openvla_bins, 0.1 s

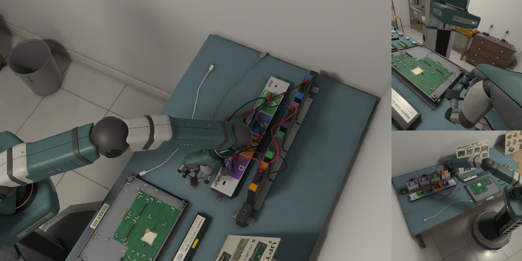R -3 156 1388, -5 76 65, -95 -23 20, 10, tips 18 30 107, 18 63 108, 6 45 63. Base. Camera 1431, -7 -44 -89

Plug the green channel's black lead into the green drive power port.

123 114 118 127 128 127 0 128 129 128 128 127 128 128 128 128 128 128 128
